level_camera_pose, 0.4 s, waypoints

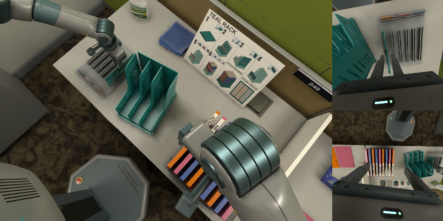R 85 531 20, 0 100 0, -63 0 77, 128. L -233 994 515, 0 100 0, -73 -1 69, 24. Camera 1139, 0 96 27, 100 0 0
R521633255500600500437500577128 L442748379500600500427499569024

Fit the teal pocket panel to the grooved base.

L442758379500600500427500569024
